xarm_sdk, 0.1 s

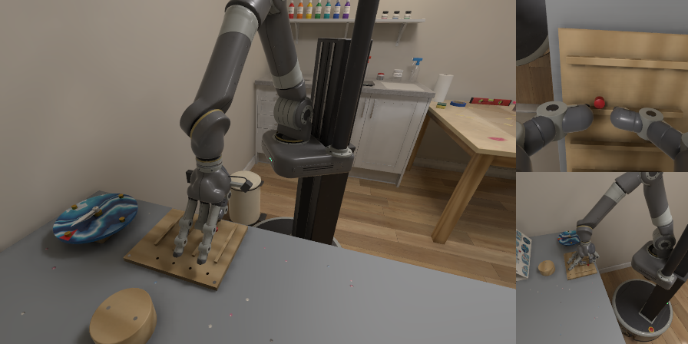R 387 337 41, 0 0 -100, 51 86 0, 16, tips 0 -21 158, 30 125 157, 0 18 160, -30 125 157. Base. Camera 387 836 486, -20 -84 -50, -98 22 1
arm.set_servo_cartesian([387.1, 337.5, 41.5, 180.0, 0.1, 149.5])
arm.set_gripper_position(88)
arm.move_thumb(0.0, -20.7, 158.0)
arm.move_index(30.3, 124.5, 157.1)
arm.move_middle(0.0, 18.3, 159.8)
arm.move_ring(-30.3, 124.8, 156.7)
base.move(0.0, 0.0, 0.0)

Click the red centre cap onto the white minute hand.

arm.set_servo_cartesian([387.7, 337.4, 39.9, 180.0, 0.1, 149.5])
arm.set_gripper_position(89)
arm.move_thumb(0.0, -20.8, 158.1)
arm.move_index(30.3, 124.9, 157.3)
arm.move_middle(0.0, 18.4, 159.7)
arm.move_ring(-30.3, 124.9, 156.6)
base.move(0.1, 0.0, 0.0)
